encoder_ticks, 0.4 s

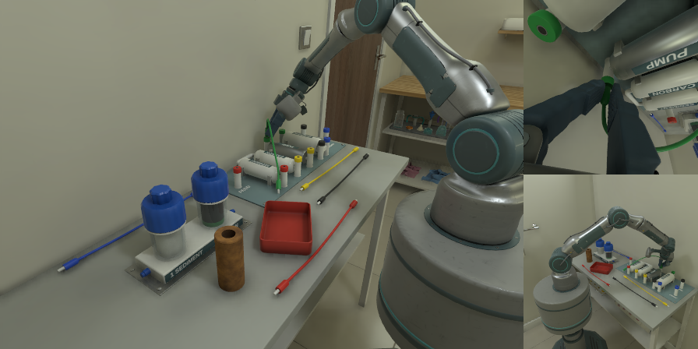R joints 8 51 76 40 52 -94, 733 30 92, 19 49 -85, -89 46 7, 11. Torso joints 150. Base. Camera -206 664 508, 75 -48 -46, -54 -84 0
2137,2631,2913,2503,2644,976,11,150,0,0,2048

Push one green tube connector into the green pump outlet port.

2131,2651,2904,2488,2638,991,0,149,0,0,2048
